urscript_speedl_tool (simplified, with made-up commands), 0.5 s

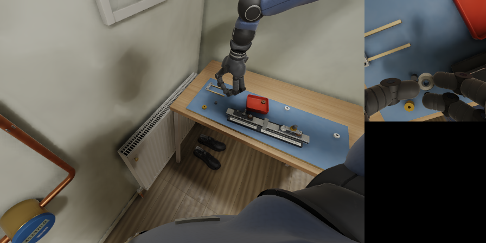R 215 502 586, -1 100 1, 58 1 -81, 9, tips 0 -19 159, 15 19 160, -15 7 158. Base. Camera 606, 1 78 62, 100 -1 0

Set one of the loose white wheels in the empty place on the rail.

speedl(in_tool([-0.011, 0.143, -0.003, 0.00, 0.00, 1.61]), a=5)
rq_move(255)
set_thumb([0.000, 0.000, 0.000])
set_index([0.000, 0.000, 0.000])
set_middle([0.000, 0.000, 0.000])
set_base([0.000, 0.000, 0.000])
